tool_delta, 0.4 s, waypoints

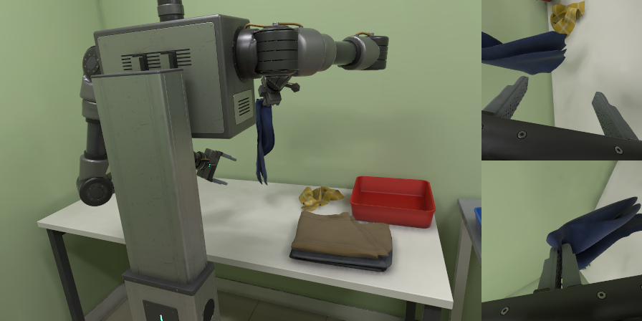R 84 180 1340, -20 53 82, 13 85 -51, 4. L -83 431 1251, 72 51 48, -42 86 -28, 90. Base. Camera 636, -2 30 95, 100 8 0

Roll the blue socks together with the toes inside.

R490496509501502502498 L505504507499491534500
